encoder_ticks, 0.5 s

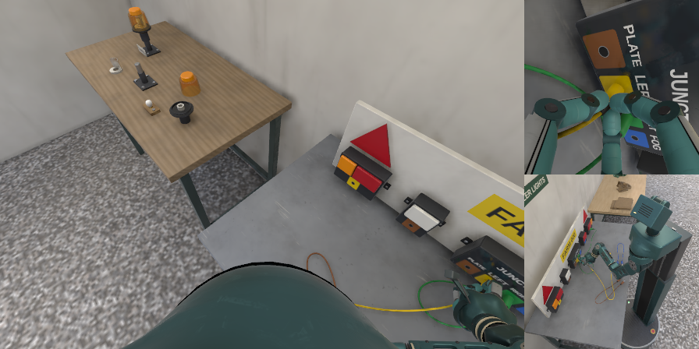R joints 88 25 88 40 -104 6, 240 -533 67, 55 -67 -50, -32 -72 61, 5, tips 0 -12 152, 6 3 151, -12 7 152. Torso joints 635. Base. Camera 102 5 700, 58 3 -81, 5 -100 0
3055,2331,3052,2504,863,2115,5,0,-12,152,6,3,151,-12,7,152,635,0,0,2048

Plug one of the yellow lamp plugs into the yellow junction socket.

3062,2322,3061,2508,862,2107,0,0,-8,151,3,3,150,-8,5,151,635,0,0,2048
